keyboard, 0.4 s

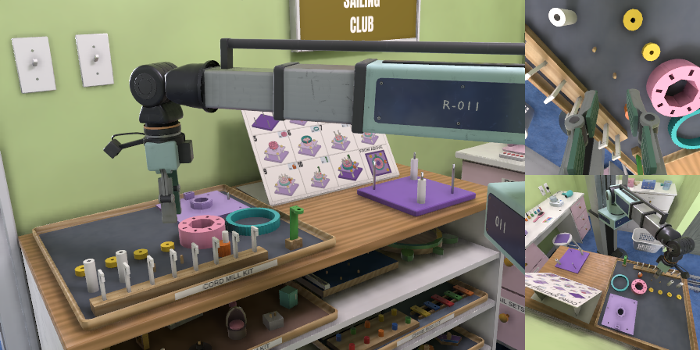R -181 309 856, 0 100 1, 2 -1 100, 32. Base. Camera 421, -1 28 96, 100 5 0

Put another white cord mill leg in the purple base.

> a57 f13 s37
